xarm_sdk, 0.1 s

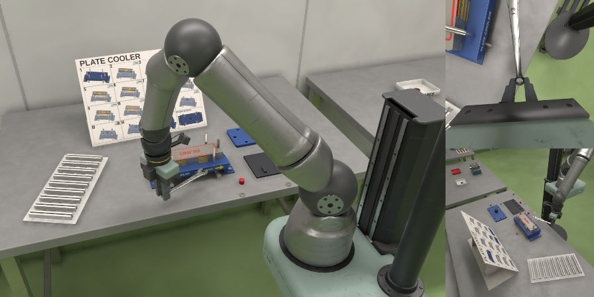R 315 -355 66, -4 -2 -100, -47 89 0, 18. Camera 461 558 856, -27 -77 -57, -95 32 2
arm.set_servo_cartesian([314.5, -354.7, 66.4, 179.8, -2.3, -152.3])
arm.set_gripper_position(139)

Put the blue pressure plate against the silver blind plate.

arm.set_servo_cartesian([313.5, -356.7, 28.4, 180.2, -2.4, -152.7])
arm.set_gripper_position(0)
